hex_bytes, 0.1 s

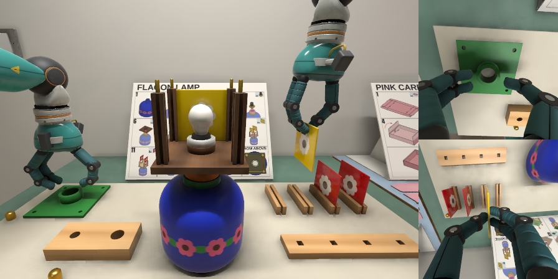R 195 92 392, -5 100 1, -100 -5 -1, 0, tips 0 -7 145, 12 8 146, -12 8 147. L -313 233 400, 0 100 -1, 100 0 0, 48, tips 0 34 130, 12 -32 131, -12 -32 131. Base. Head 0 17. Camera 282, 0 30 96, 100 0 0

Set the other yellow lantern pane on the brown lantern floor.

8578816BF800800800FFF8008008008008008008008008008008008008008008009D8800800800800800800800800800800800800800800
